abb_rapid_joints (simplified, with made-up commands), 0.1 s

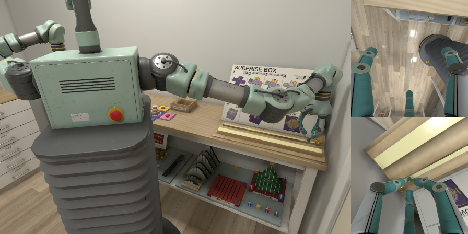R joints 129 119 -99 61 107 -129 -8, 40 -802 880, 0 0 -100, 99 -10 0, 23, tips 0 -20 147, 17 10 147, -17 10 147. L joints 103 52 -84 111 -122 128 -75, 439 265 1056, 0 0 -100, 0 -100 0, 142, tips 0 82 147, 71 -41 147, -71 -41 147. Torso joints 344. Base. Camera -653 -199 1342, 89 -6 -44, -9 -99 -4
T_ROB_R: MoveAbsJ [128.5,119.2,-98.6,61.0,107.3,-128.9,-8.0], v10, fine, tool0;
T_ROB_R: g_MoveTo 23.3;
T_ROB_R: Set_thumb [0.0,-19.9,146.9];
T_ROB_R: Set_index [17.2,10.0,146.8];
T_ROB_R: Set_middle [-16.7,9.6,146.8];
T_ROB_L: MoveAbsJ [103.2,52.5,-84.0,111.4,-121.9,127.9,-74.8], v10, fine, tool0;
T_ROB_L: g_MoveTo 142.1;
T_ROB_L: Set_thumb [0.0,82.0,146.6];
T_ROB_L: Set_index [71.1,-41.0,146.5];
T_ROB_L: Set_middle [-71.1,-41.0,146.5];
Set_torso [344.4];
Set_base [0.0,0.0,0.0];

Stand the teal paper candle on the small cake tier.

T_ROB_R: MoveAbsJ [128.7,119.3,-98.8,61.1,107.2,-128.6,-8.1], v10, fine, tool0;
T_ROB_R: g_MoveTo 23.6;
T_ROB_R: Set_thumb [0.0,-19.7,147.2];
T_ROB_R: Set_index [17.4,10.2,147.0];
T_ROB_R: Set_middle [-16.7,9.6,146.5];
Set_base [-0.1,0.0,0.0];
